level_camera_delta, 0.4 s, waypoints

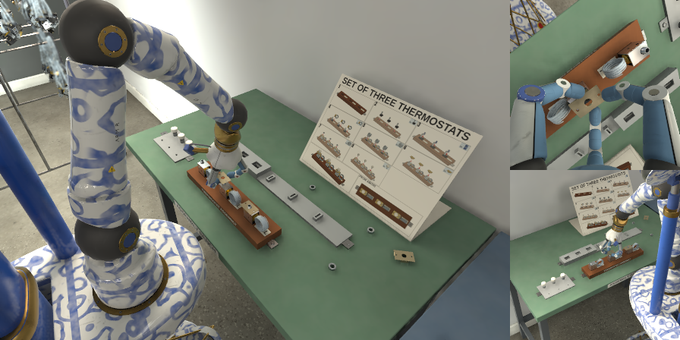R -108 629 716, -19 95 26, 46 -15 88, 28, tips 0 -24 133, 16 9 131, -20 12 133. Base. Camera 1559, -1 65 76, 100 2 0

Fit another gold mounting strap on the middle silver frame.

R501510500502494498485t500503498i500500500m503496498 B500500500
